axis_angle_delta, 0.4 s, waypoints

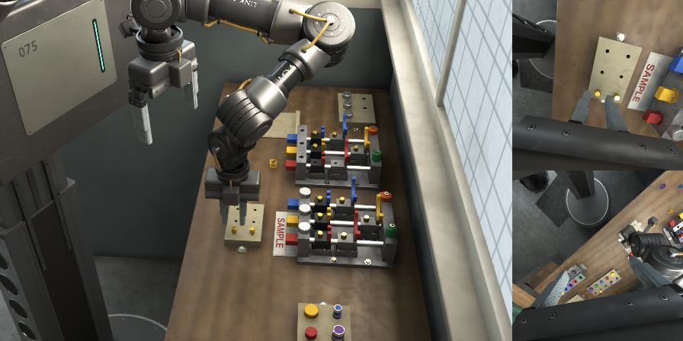R 312 42 406, 0 0 -100, 0 100 0, 110. L 332 189 68, 0 0 -100, 88 47 0, 27. Base. Camera 875 -577 964, -42 65 -63, 84 54 0

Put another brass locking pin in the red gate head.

right position: 0.0 0.0 0.0
left position: 0.0 -0.1 -2.5; rotation: -0.46 -0.23 0.86 0.1; gripper: 2.4
base: 0.0 0.0 0.0
